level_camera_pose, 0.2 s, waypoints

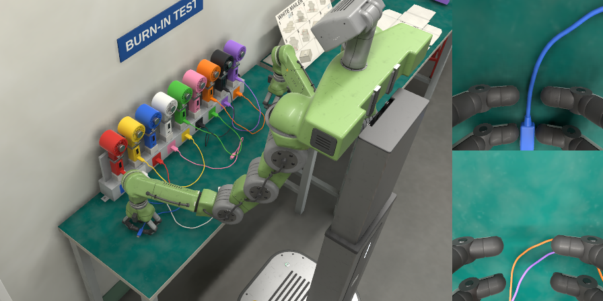R 247 1421 1582, 0 100 0, -61 0 -79, 38, tips 19 -27 130, 18 27 130, -18 27 130, -18 -28 130. L -248 1535 1055, 1 100 2, 96 0 -29, 16, tips 18 18 129, 18 -15 129, -18 -15 129, -18 15 129. Base. Camera 1531, 2 73 68, 100 -3 0
R562855646500600500439500421038t500500500i500500500m500500500r500500500 L438884514501600502596500471016t500500500i500500500m500500500r500500500 B500500500

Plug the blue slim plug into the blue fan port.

Rt500499500 L438884514501600502596500471006t500495498i500507497m500507497r500493497
